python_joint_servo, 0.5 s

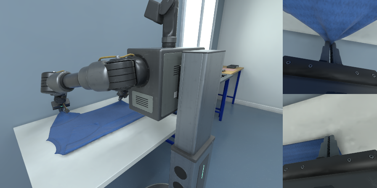R joints 76 26 -98 77 -44 -37 -51, 710 -203 36, 62 0 -79, 0 -100 0, 3. L joints 80 24 -109 51 -26 -9 111, 813 284 57, 67 -9 -73, 13 99 -1, 5. Torso joints 745. Base. Camera -339 569 531, 66 -67 -33, -71 -70 -1
right.servo_j([1.323, 0.455, -1.715, 1.351, -0.766, -0.640, -0.892])
right.gripper.move(0.003)
left.servo_j([1.393, 0.425, -1.895, 0.882, -0.460, -0.159, 1.937])
left.gripper.move(0.005)
torso.move(0.745)
base.move(0.000, 0.000, 0.000)

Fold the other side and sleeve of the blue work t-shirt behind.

right.servo_j([1.372, 0.493, -1.706, 1.481, -0.870, -0.675, -0.783])
right.gripper.move(0.000)
left.servo_j([1.529, 0.574, -1.904, 1.255, -0.574, -0.317, 2.068])
left.gripper.move(0.000)
